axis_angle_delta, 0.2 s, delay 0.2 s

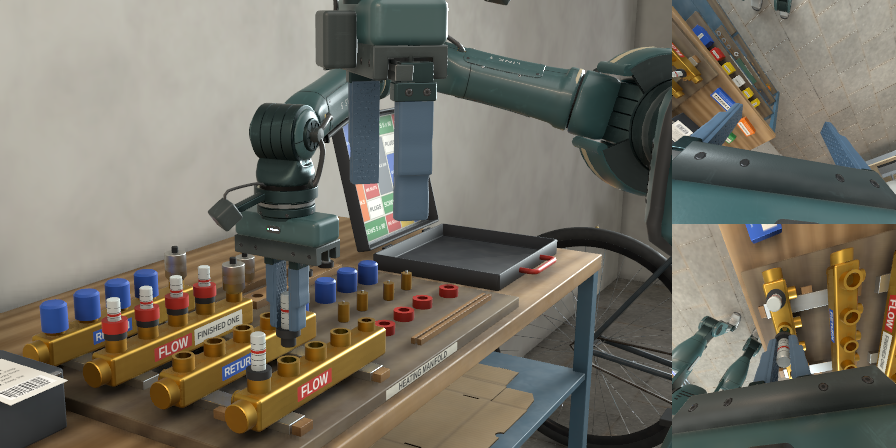R 515 -150 136, 0 0 -100, 71 -70 0, 15. L 504 230 362, 0 0 -100, 0 100 0, 110. Base. Camera 660 817 480, -20 -95 -24, -98 20 0

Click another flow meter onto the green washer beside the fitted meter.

right position: 0.0 -0.1 -0.6; gripper: 1.1
left position: 0.0 0.0 0.0
